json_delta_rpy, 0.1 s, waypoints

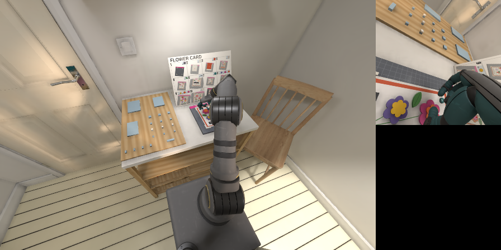R 525 -144 45, -4 -7 -100, 55 83 -8, 13, tips 14 21 90, 14 58 91, 6 37 62. Base. Head -18 50. Camera 13 134 579, 61 -20 -77, -31 -95 0

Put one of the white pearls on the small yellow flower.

{"arm": {"position": {"x": -9.3, "y": 66.5, "z": 4.5}, "rotation": {"roll": 1.1, "pitch": -0.9, "yaw": -16.5}, "grip": 0.14, "thumb": {"thumb_x": 1.0, "thumb_y": 1.5, "thumb_z": -1.0}, "index": {"index_x": 1.0, "index_y": -4.7, "index_z": -1.7}, "middle": {"middle_x": 0.0, "middle_y": 0.0, "middle_z": -2.0}}, "base": {"forward": 0.0, "left": -0.1, "turn_left": 0.0}, "head": {"pan": 0.1, "tilt": 0.0}}
